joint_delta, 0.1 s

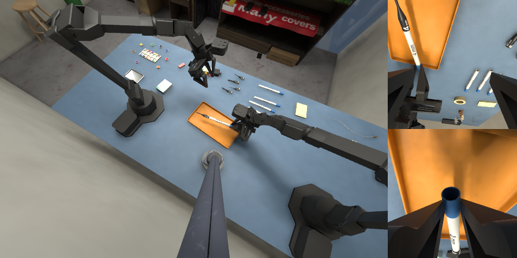R joints 69 17 107 29 30 -53, 190 7 60, -5 54 -84, -99 -16 -4, 13. L joints 42 -18 119 25 58 -49, 260 192 198, 3 -52 -86, 99 14 -5, 66. Camera -113 30 642, 30 20 -93, 54 -84 0

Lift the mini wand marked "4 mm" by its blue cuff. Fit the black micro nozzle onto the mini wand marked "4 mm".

R500502501502497500496 L500500500500501500500
